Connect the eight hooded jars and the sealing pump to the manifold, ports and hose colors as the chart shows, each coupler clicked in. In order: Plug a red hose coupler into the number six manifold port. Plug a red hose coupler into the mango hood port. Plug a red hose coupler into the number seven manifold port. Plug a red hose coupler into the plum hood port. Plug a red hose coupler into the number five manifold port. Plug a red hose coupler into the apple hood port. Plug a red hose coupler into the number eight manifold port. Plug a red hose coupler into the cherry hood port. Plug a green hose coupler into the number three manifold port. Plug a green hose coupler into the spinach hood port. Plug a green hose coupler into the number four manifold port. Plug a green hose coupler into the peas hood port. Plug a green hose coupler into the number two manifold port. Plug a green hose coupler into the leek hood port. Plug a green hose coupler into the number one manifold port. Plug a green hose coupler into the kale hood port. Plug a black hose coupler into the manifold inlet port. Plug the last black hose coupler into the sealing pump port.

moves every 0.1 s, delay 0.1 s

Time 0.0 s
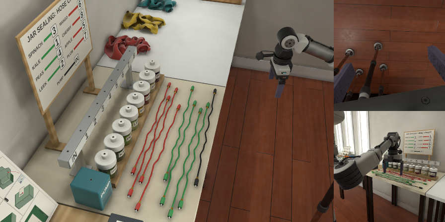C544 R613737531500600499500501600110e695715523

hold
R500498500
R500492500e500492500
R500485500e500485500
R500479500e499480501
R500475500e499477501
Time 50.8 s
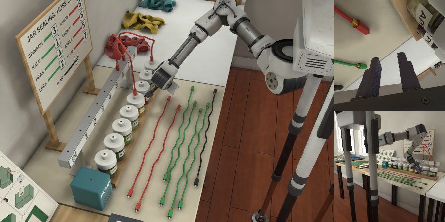C544 R506760562516569571416472546026e558666561

R502517492502488477500
R501522495503490480500
R500520498504493486500
R500515500504495492500
R500508501502497497500
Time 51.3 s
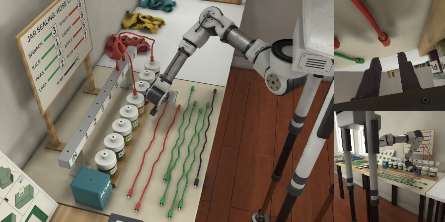C544 R506770560524558578405499530026e546675554

R501502500500499499500
hold
R500500500
R500504500
R500508500
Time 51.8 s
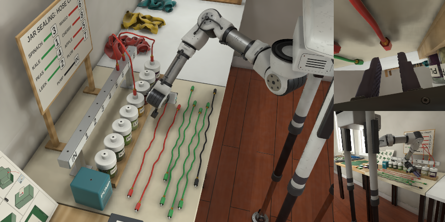C544 R507771560524558578404500529026e546675554

R500511500
R500512500500501500500
R500511500
R500507499
hold
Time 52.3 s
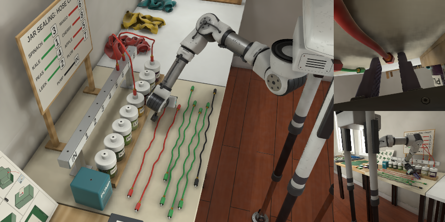C544 R507776560525557578405500530026e544680554

hold
R500502499500500500474
hold
hold
hold
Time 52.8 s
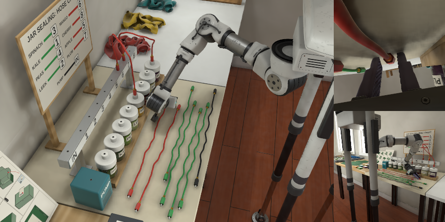C544 R507776560525557579405501530014e544680554

hold
hold
hold
hold
R499493500498500502500
R500485500497500503500
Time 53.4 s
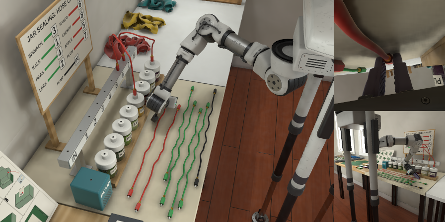C544 R507775560525558578405500530013e545679554

R502476500495502505500
R501469499492505507500
R498468500487508511500
R494471501484509514500e536475516
R491473501481510517500e540480516
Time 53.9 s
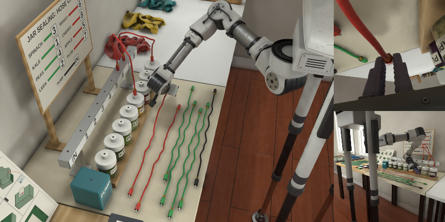C544 R506760560520575563409490541013e559666561

R489473501480511518500e544487517
R488473502479511518500e545493516
R487473502479511518500e543498514
R487472501479511519500e542504512
R487472501479511519500e539509510
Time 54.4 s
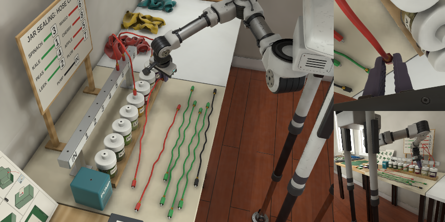C544 R499745560499596527426482564013e583663569

R486471502479511518500
R486470501479511518500
R485470501480511518500
R483472500480511518500e523520505
R474477494483509516500e507518503
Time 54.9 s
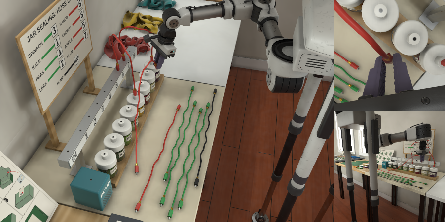C544 R491728561468594493447489584013e599672573

R463483487486508513500e489517502
R452491479489506509500e471514500
R445497475492504507500e459511497
R444500474494503506500e455509494
R448502475496503505500e455506491
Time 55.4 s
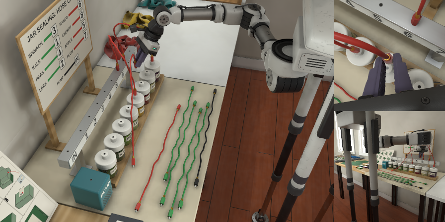C544 R465724550451585479458498591013e583679572

R454504478498502503500e459505490
R461506481499501502500e462503488
R472506487
R482504492
R491500496
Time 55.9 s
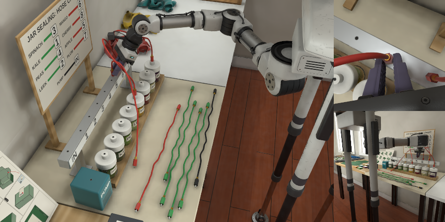C544 R446726542448583478460499591013e566681567

hold
hold
hold
hold
hold
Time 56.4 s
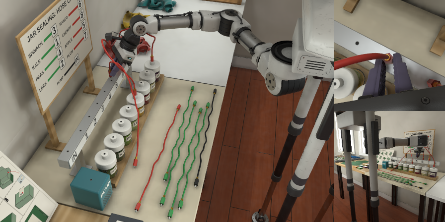C544 R445726541448583478460498591013e565681566

hold
hold
hold
hold
R500504501
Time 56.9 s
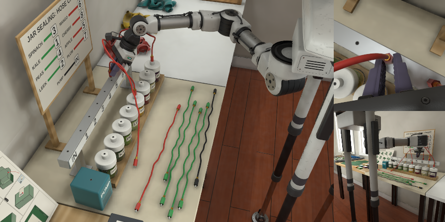C544 R445726541448583478459498591013e565681566

R501507501499500500500
R501510501
R500511501499499501500
R500512500
R500513500
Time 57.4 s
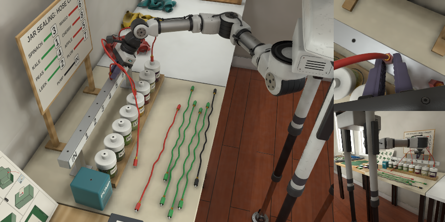C544 R446730541447581477459499591013e566685567

R500515500
R500515500
R500514500
R500510500
R500505500
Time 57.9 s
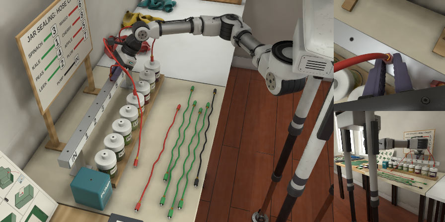C544 R446732541446581476459499591013e567686567

R500500500
R500499500e498493499
hold
hold
hold
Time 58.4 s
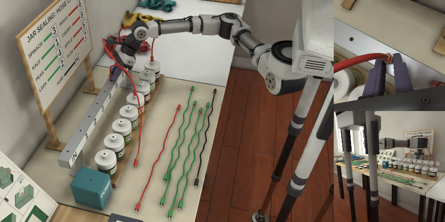C544 R446732541448582477459499591013e566685567

hold
R500499500500500500513
hold
hold
hold
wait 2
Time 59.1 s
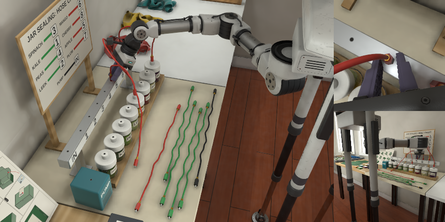C544 R446732541448582477459499591026e566685567

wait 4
R500499500
hold
hold
hold
R506498503
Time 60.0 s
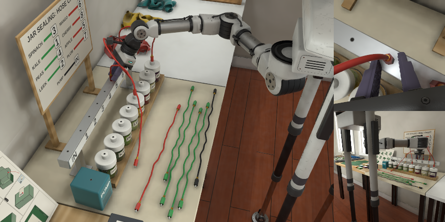C544 R446731541448582477459499591026e566684567

R514497507
R526496512
R537496518e538498512
R546497522e546497512
R552498524
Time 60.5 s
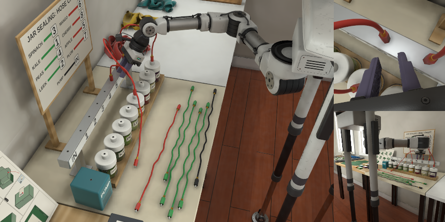C544 R459730548447582477459499591026e582684572

R555498525
R555498525500500499500e556504504
R551501519499502499500e550502500
R543502509498505499500e543501498
R527508490495511498500e529497497
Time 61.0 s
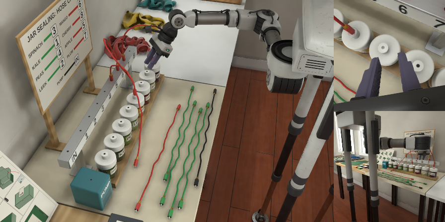C544 R487729559447582478461500592026e611686573

R512511471492517496500
R500515456490521495500
R494516447489524496500
R492518443488526496500
R491517443488526496500
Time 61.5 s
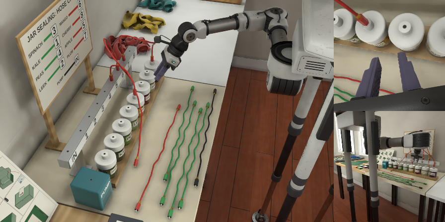C544 R491736539445582484498517598026e608681573

R491517444488526495500
R492518443488526495500
R492518443488526496500
R492517444488526496500e443524489
R492517444488526496500e441525484
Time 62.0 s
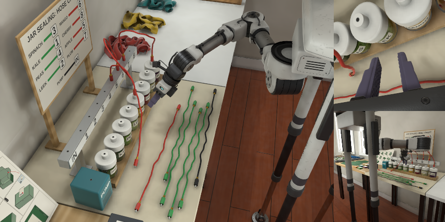C544 R486746507447584493545536582026e581691571

R492517443488526496500e440528478
R492518443488526496500e440532470
R492518444488526495500e443533464
R492519447488526496500e451533462
R491521454489525496500e460532461
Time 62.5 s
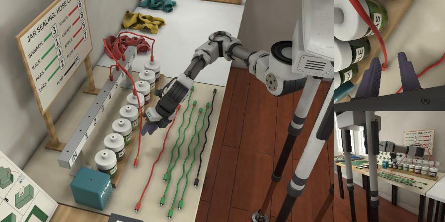C544 R481755477452588499580544542026e550708555

R490525467490522496500e474530468
R488527481491519497500e487526477
R490522492493514498500e496519487
R493515498496509499500
R497507500498504500500
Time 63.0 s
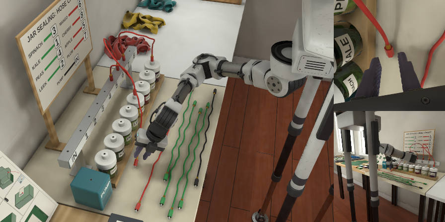C544 R476768464458591501591542504026e542720543

R499502500
hold
hold
R499503500
R497507500
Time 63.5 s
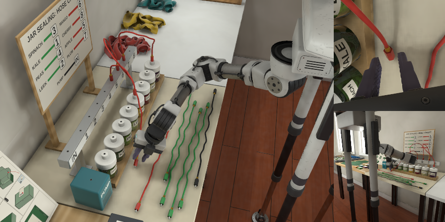C544 R475770464458591501591542502026e542721543

R495510500500499500500
R494512500
R495510500
R497507500
hold
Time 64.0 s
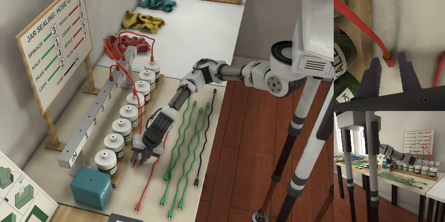C544 R473775464458591500591542503026e543723542

R499501500
R500500500500500500474
R500500500
hold
hold
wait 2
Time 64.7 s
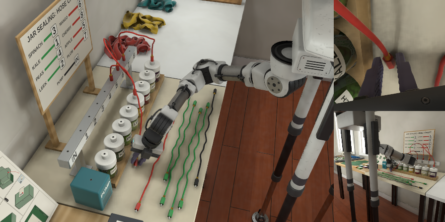C544 R473775464458591500591542503014e543723542

hold
hold
R501494502501499500500e498493502
R501486504502498500500e497488504
R503477510504497501500e499483508
R505471518507495501500e502479513
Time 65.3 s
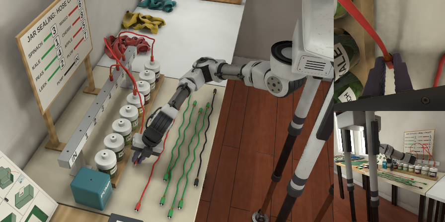C544 R473771465458591502590542506013e542719544

R510471530510493502500e510475521
R514475541512491502500e519472528
R516478550514489502500e528470532
R517481556515488502500e536469533
R516482558516488502500e540468531
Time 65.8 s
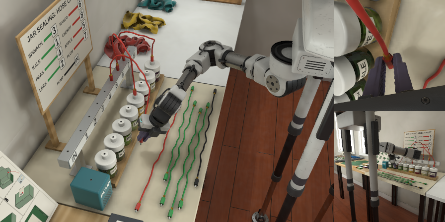C544 R480757486452587513585542530013e555703559

R515482558516489502500e543466528
R513481559516489503500e547466524
R511481559516488503500e551466521
R510482559515488502500e552468515
R508481559515489502500e553470511
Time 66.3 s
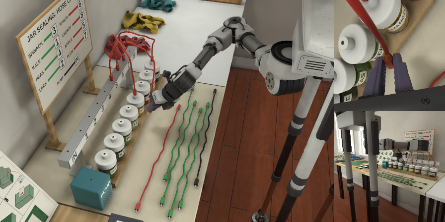C544 R487747518444578526573533560013e581685572

R507480559516489503500e553470507
R506481559516488503500e552473502
R503481559515488503500e547474498
R501482558515489503500e541479496
R496486552514490502500e528484496
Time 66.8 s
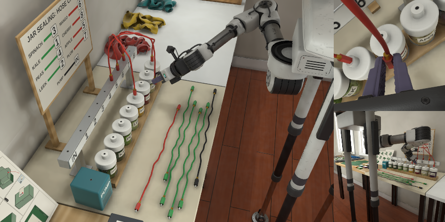C544 R490736551433567533556516581013e608671572

R491492545512491502500e515491497
R483500533509493502500
R478507522506495501500
R481508512504497501500
R487506507503498501500
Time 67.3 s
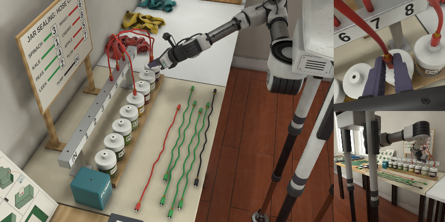C544 R484735569427559534544502590013e609670572

R494503502
hold
R500500500
R500500500
hold
R500503499
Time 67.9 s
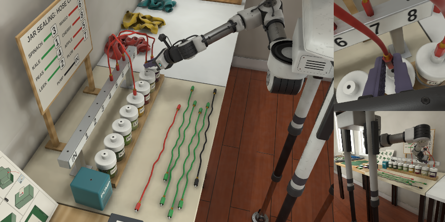C544 R480737571426557535543500590013e606673573

R501505500
R501509500501501500500
R501511500e498508501
R500512499e498508501
R500512500e498508501
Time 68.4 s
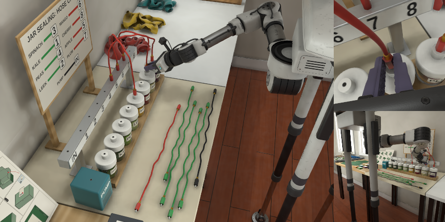C544 R481741571426556536543499590013e606677573

R500513500
R500514501
hold
hold
R500505500
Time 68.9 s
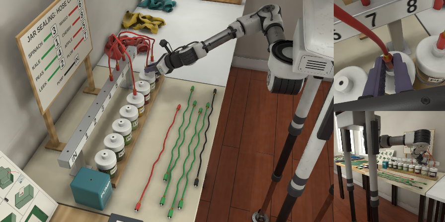C544 R481742571425555536543499590013e606679573

R500501500
R500500500
hold
R500499500
hold
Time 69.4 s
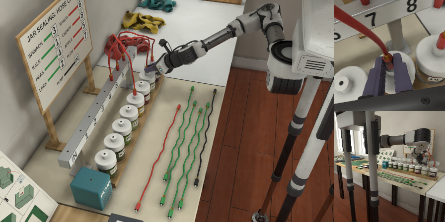C544 R481742571426557536543499590013e606678573

R500499500500500500513
hold
hold
hold
hold
hold
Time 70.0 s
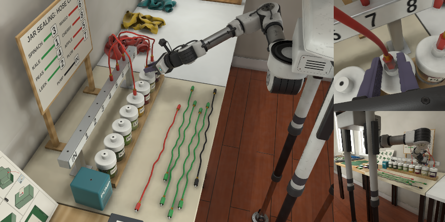C544 R481742571426557536543499590026e606677573

R500501500
hold
hold
hold
R506499497
R513497494
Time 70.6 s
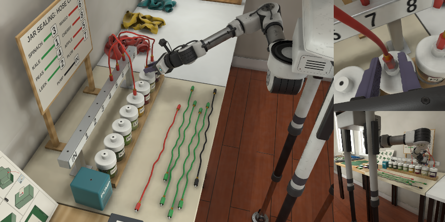C544 R481742571426557536543499590026e607678573

R521495491502500499500e516492498
R526495488506500497500e514488497
R523498489513501494500e500487498
R517501492519501491500
R511504495523501488500
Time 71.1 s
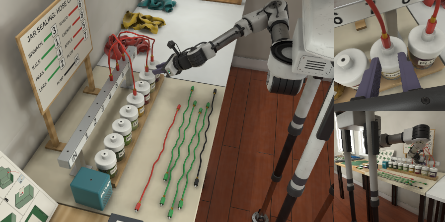C544 R492740565430556544543484589026e609672572

R509506496524502487500
R508506496524503485500e452487496
R508506495523504483500e448488494
R509506494522505481500e446493491
R510507494520506480500e446497488
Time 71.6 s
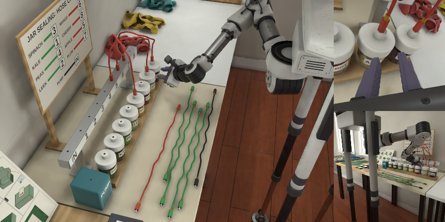C544 R497743563447548570535437570026e585666570

R511508493518507478500
R511508492516507476500
R511509491512507475500
R512510491509507474500
R513511490506506472500e469505486
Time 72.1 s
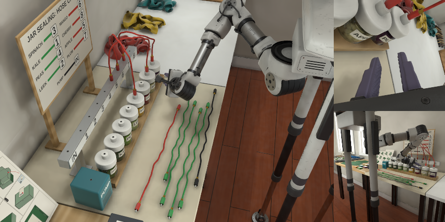C544 R504747559476542587507411545026e562669563

R512511490503504471500e474504487
R511510489500502471500e480503489
R511511489497501472500e485503491
R511510490494499473500e490501493
R509510490492497473500
